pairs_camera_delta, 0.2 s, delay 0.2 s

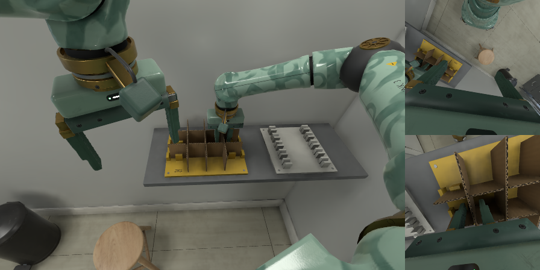R 71 15 655, 0 70 72, -100 3 -3, 30. L -102 18 288, 0 70 72, -90 32 -31, 110. Base. Camera 546, 0 -70 -72

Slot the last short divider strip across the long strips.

R: position x=+0 y=-2 z=-2 rotation rx=+0.1 ry=-0.1 rz=+0.1 grip=-1 | L: position x=+0 y=+0 z=+0 | base forward=+0 left=+0 turn_left=+0.0
